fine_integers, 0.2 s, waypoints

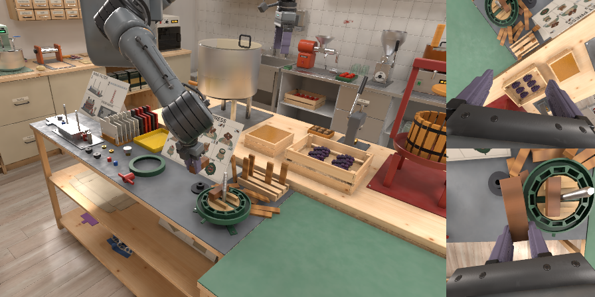R 235 -123 205, 15 21 -97, 80 -60 0, 29. L 546 8 637, 0 0 -100, 0 100 0, 94. Base. Camera 226 -1131 817, 10 88 -46, 99 -9 5
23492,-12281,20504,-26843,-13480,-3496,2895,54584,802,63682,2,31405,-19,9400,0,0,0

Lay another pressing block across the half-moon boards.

27772,-15149,23205,-27172,-12911,-3539,1963,54552,787,63680,3,31408,-3,9400,-15,-10,4
